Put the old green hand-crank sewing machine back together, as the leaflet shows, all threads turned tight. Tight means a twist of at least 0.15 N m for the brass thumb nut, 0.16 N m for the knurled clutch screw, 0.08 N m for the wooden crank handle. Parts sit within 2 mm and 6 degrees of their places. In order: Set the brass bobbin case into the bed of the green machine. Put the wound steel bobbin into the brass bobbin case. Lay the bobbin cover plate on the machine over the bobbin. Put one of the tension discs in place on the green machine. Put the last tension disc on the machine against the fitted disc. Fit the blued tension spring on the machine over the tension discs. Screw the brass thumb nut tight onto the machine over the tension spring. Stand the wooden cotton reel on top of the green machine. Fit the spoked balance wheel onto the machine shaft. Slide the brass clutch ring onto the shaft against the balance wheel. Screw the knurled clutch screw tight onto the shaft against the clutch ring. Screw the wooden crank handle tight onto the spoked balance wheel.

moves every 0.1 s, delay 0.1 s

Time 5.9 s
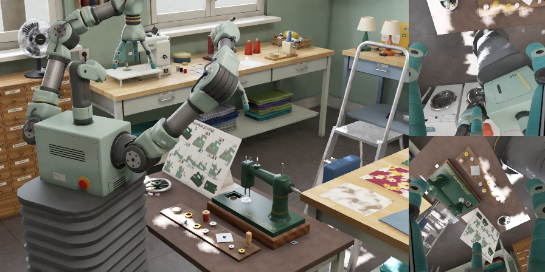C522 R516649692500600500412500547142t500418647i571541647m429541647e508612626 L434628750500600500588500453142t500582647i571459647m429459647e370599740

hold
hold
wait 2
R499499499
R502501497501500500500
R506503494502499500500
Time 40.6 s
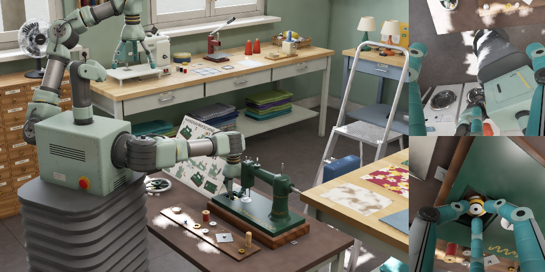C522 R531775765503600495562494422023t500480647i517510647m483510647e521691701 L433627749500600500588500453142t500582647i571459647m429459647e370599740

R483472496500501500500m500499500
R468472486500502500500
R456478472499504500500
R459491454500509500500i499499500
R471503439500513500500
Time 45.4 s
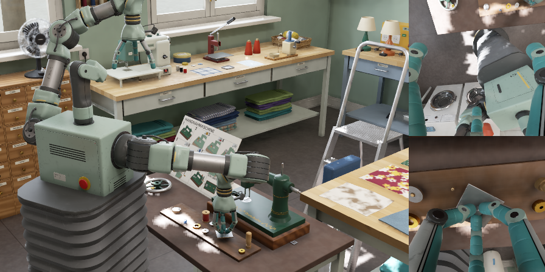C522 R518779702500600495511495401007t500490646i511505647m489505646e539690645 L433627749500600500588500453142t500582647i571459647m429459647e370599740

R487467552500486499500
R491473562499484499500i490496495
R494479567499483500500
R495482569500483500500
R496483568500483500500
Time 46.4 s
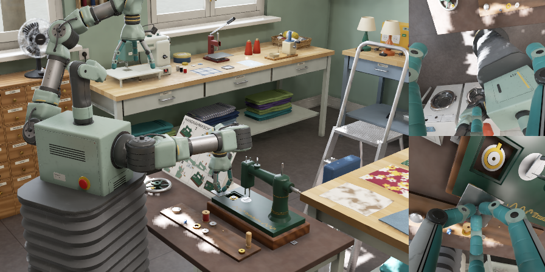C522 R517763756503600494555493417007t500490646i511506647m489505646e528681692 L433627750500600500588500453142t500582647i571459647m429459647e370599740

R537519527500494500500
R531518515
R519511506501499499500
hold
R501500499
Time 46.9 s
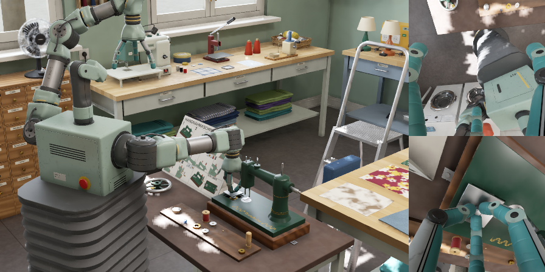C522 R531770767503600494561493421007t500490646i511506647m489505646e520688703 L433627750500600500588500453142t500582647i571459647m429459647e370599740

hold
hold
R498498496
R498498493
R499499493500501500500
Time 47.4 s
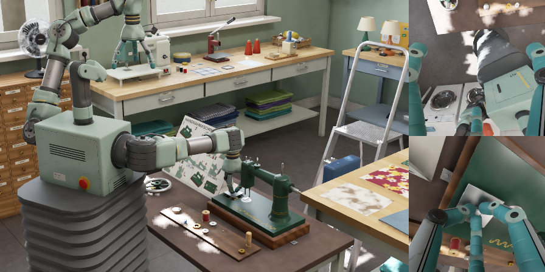C522 R531770766504600495561493421007t500490646i511506647m489505646e520688703 L433627750500600500588500453142t500582647i571459647m429459647e370599740

R499501495i490497495m509497496
R498503498
R498504499
R498504500i490496495
R498502500
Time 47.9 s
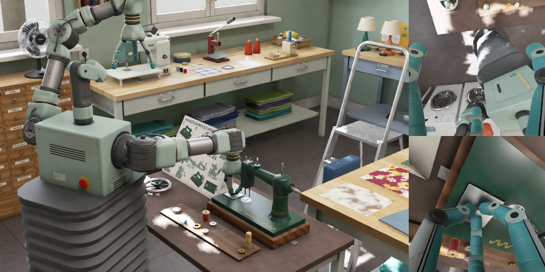C522 R531772765504600495561494421007t500490646i511506647m489505647e521689701 L433627749500600500588500453142t500582647i571459647m429459647e370599740

R498501499
R498499498
R499499498
R500498498
R500498499
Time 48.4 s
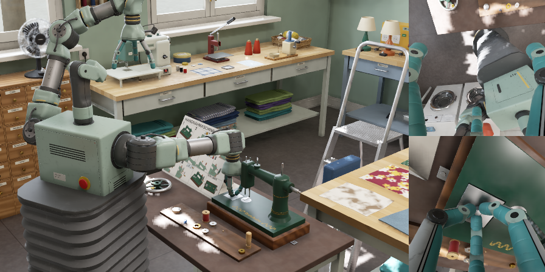C522 R531773765504600495561494421007t500490646i511506647m489506647e521690702 L433627749500600500588500453142t500582647i571459647m429459647e370599740

R499498500
hold
R498499499
R498499499
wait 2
Rt500502499i495498498m505498498
Rt500499500i499500500m500499500
Rt500498500i501501500m499501500
Rt500497500i502502500m497502500
Rt500496500i503502500m497502500
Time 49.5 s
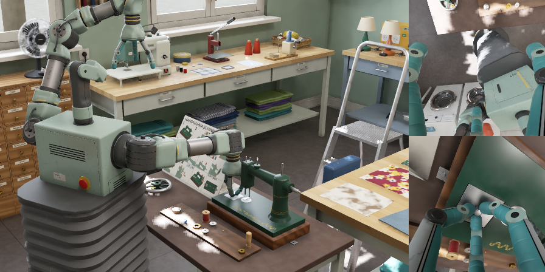C522 R531773765504600495561494421010t500488646i512507647m488506647e521690702 L433627749500600500588500453142t500582647i571459647m429459647e370599740

Rt500492501i507504500m493504500
Rt500490501i507504500m493505500
Rt500490501i507504500
Rt500491501i502501500m498502500
Rt500493502
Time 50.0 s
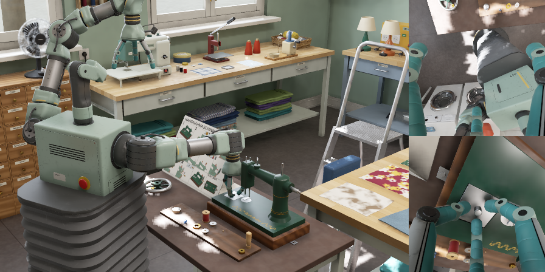C522 R531773765504600495561494421027t500480645i519511647m481511647e521690702 L433627749500600500588500453142t500582647i571459647m429459647e370599740

R498497499m501499500
R498493499
R496486499i499500500
R491478498t500500501
R479474492500501500500t500504500
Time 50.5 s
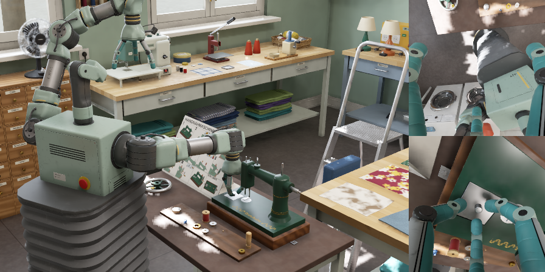C522 R530771765504600495561494421029t500474647i519511647m481510647e521689701 L433627750500600500588500453142t500582647i571459647m429459647e370599740

R463477483500502500500t500504499
R455486469501506500500
R457497454501511500500
R465505442502515501500t500501500
R473510435502518501500
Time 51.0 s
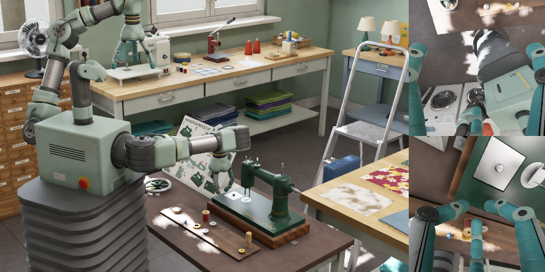C522 R515765754504600496554494416026t500478647i518511647m481510647e527682693 L433627750500600500588500453142t500582647i571459647m429459647e370599740

R477512433502519502500
R478512432502520502500
R478513434502519502500
R479515437501518501500
R481517446501515501500
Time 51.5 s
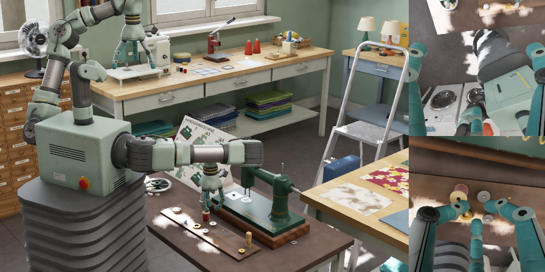C522 R505771725501600499528499404026t500479647i518511647m481510647e536687670 L433627749500600500588500453142t500582647i571459647m429459647e370599740

R484518458501512501500
R489514472
R494508485500504501500
R497502494
hold
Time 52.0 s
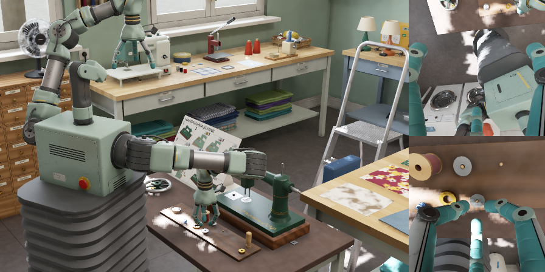C522 R500777711500600500515500401026t500479647i518511647m481510647e538692658 L433627749500600500588500453142t500582647i571459647m429459647e370599740

hold
hold
R499507500t500494500i505503500m495503500
R499515500500499499500
R499520500
R499520501
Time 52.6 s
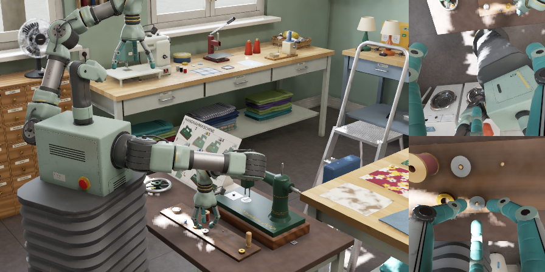C522 R500780711500600500514500401035t500474647i522513647m478512647e538693658 L433627749500600500588500453142t500582647i571459647m429459647e370599740

R499515500
R499511500500500500500
hold
R499502499
hold
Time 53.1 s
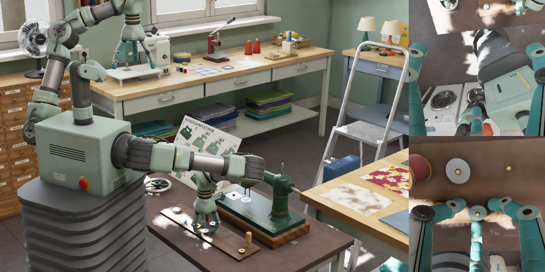C522 R500786711500600500514500401037t500473647i523514647m477513647e537697659 L433627749500600500588500453142t500582647i571459647m429459647e370599740

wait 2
Rt500505500i496497500m504498500
hold
Rt500505500i496497500m505498500
Rt500505500i495497500m505498500
Rt500505500i495498500m505497500
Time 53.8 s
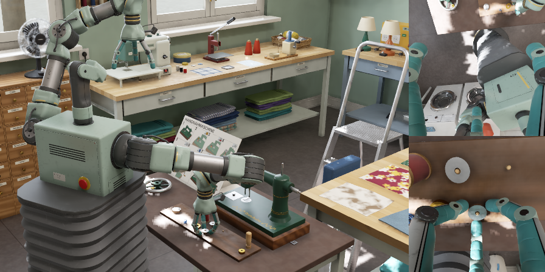C522 R500787711500600500514500401029t500478647i520511647m479512647e537697659 L433627749500600500588500453142t500582647i571459647m429459647e370599740

Rt500505500i495498500m505497500
R499499500t500501500i499500500m505497500
Rt500502499i497498499m503498499
Rt500506497i493495496m507496496
Ri492495496
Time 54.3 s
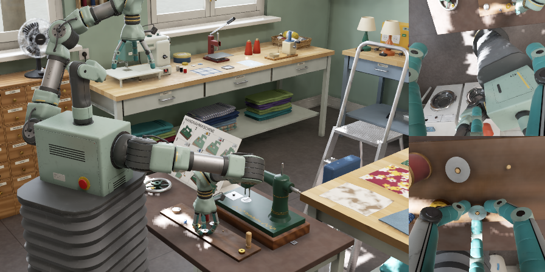C522 R500786711500600500514500401024t500481647i518511648m482511648e537697659 L433627749500600500588500453142t500582647i571459647m429459647e370599740

hold
hold
R498496500i494495497
R498492500m506497498
R500484500
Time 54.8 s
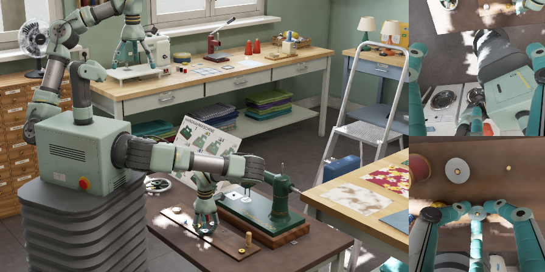C522 R500786711500600500514500401022t500482647i517510647m482510646e537697659 L433627749500600500588500453142t500582647i571459647m429459647e370599740

R502475501
R509466506
R519457513e504472499
R529451519
R535447523
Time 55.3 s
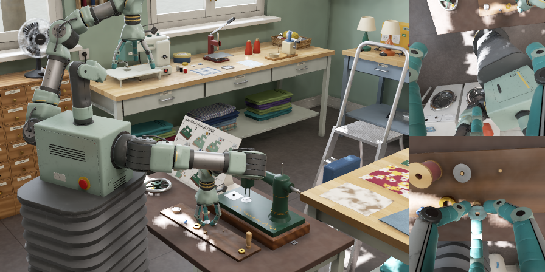C522 R503776713500600500514500401022t500482647i517510647m483510647e538691658 L433627749500600500588500453142t500582647i571459647m429459647e370599740

R538446525
R538446525
R538445525
R537445525
R538445525
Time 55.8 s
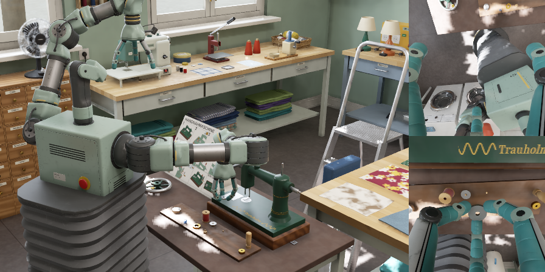C522 R520753723500600500514500401022t500482647i517510647m483510647e539678657 L433627750500600500588500453142t500582647i571459647m429459647e370599740

R538446525
R538445525
R537445525
R537447525
R536449525
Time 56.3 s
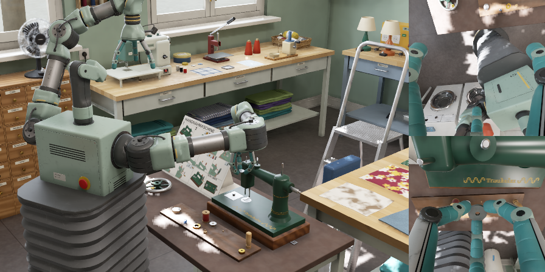C522 R537729734500600500515500401022t500482647i517510647m483510647e537666664 L433627750500600500588500453142t500582647i571459647m429459647e370599740

R533461523
R528480521500501499500
R519496515
R510502508
hold
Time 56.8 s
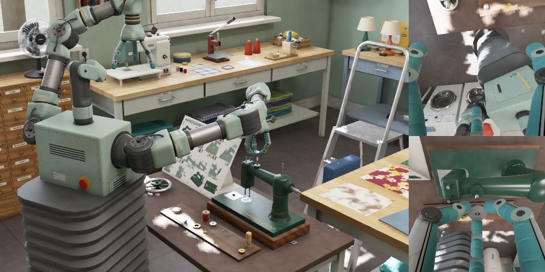C522 R552716744500600500514500401022t500482647i517510647m483510647e533659676 L433627750500600500588500453142t500582647i571459647m429459647e370599740

hold
R498498499
hold
hold
hold
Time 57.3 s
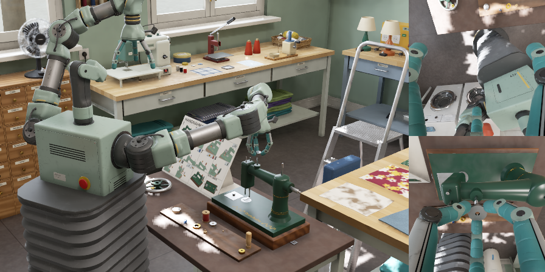C522 R553717745500600500514500401022t500482647i517510647m483510647e533659677 L433627749500600500588500453142t500582647i571459647m429459647e370599740

R498498501
hold
hold
hold
R498506499
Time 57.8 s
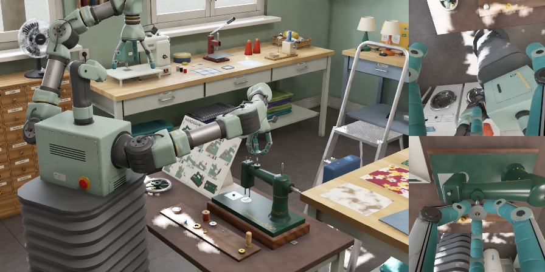C522 R553717745500600500514500401022t500482647i517510647m483510647e533659677 L433627750500600500588500453142t500582647i571459647m429459647e370599740

R498515499
R498520498
R498519499
R498514499
R498509499
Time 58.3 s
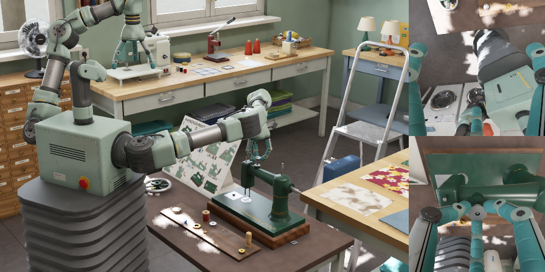C522 R553723745500600500514500401022t500482647i517510647m483510647e533663677 L433627750500600500588500453142t500582647i571459647m429459647e370599740

hold
hold
hold
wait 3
R499498498
hold
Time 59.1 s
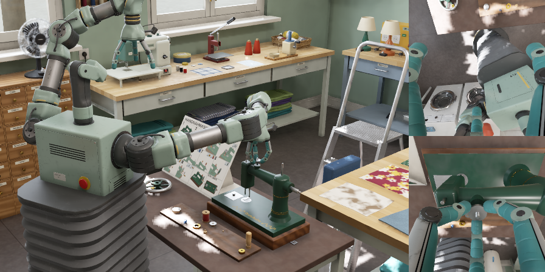C522 R553725745500600500514500401022t500482647i517510647m483510647e534664676 L433627750500600500588500453142t500582647i571459647m429459647e370599740

hold
hold
R498505499
R498510499
R498512499
R498509499
